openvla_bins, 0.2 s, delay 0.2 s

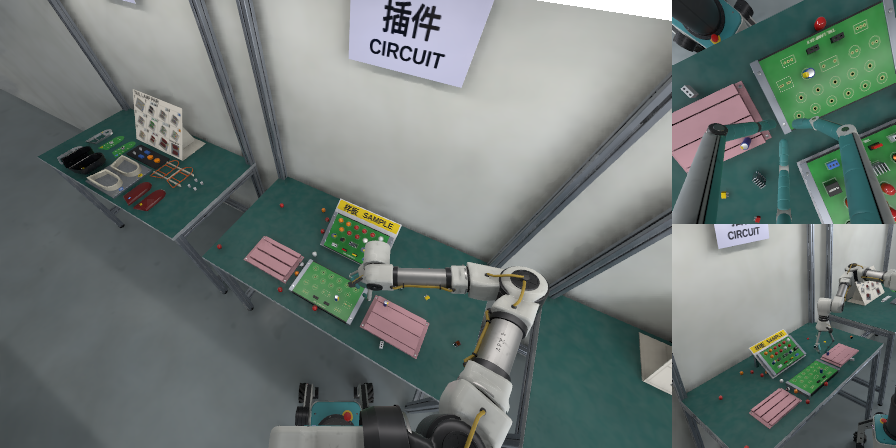R 108 255 1070, -6 55 84, -10 -84 54, 28, tips 0 -20 199, 18 11 199, -18 10 199. Base. Camera 1882, 0 -58 -81

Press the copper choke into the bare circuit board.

162 142 121 123 101 124 42 128 128 128 128 128 128 128 128 128 128 128 128
